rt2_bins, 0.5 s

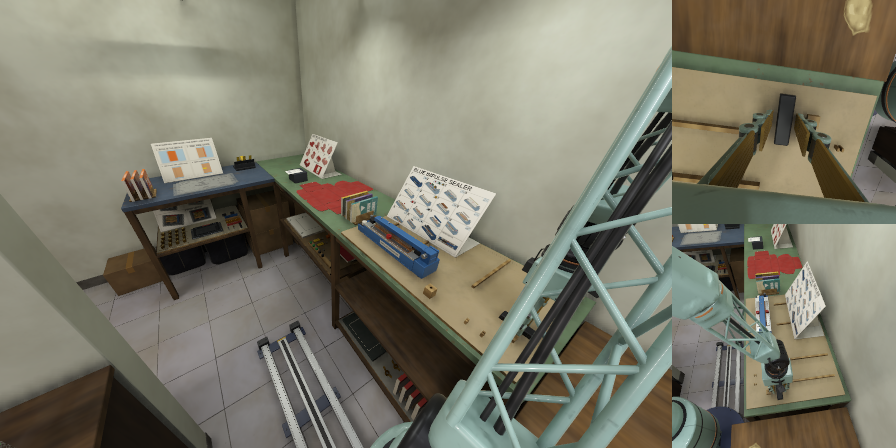R 113 -535 39, 0 0 -100, 0 100 0, 44. Base. Camera 56 162 648, 72 -45 -53, -53 -85 0

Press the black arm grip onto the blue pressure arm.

0 128 128 128 128 128 128 255 128 128 128
